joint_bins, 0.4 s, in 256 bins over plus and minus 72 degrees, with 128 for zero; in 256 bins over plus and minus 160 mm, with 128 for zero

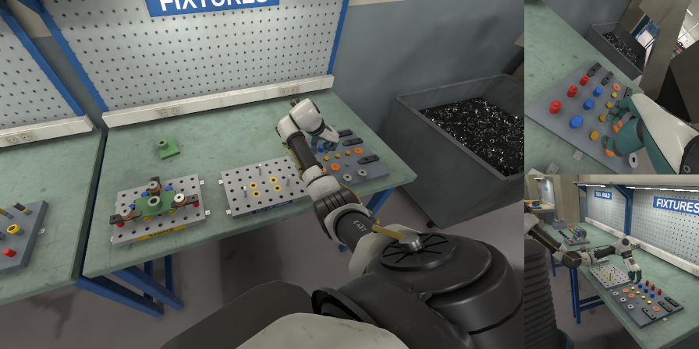R joints 32 25 66 -16 -97 84, 476 -538 952, 0 1 -100, -16 -99 -1, 27, tips 15 25 125, 24 68 125, 6 68 126, -10 40 66, -21 39 60. Torso joints 437. Base. Head -30 50. Camera 59 -44 1535, 56 -32 -77, -50 -87 0

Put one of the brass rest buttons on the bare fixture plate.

129 126 123 125 131 131 73 128 128 128 128 128 128 128 128 128 128 128 128 128 128 128 128 128 128 128 128 128
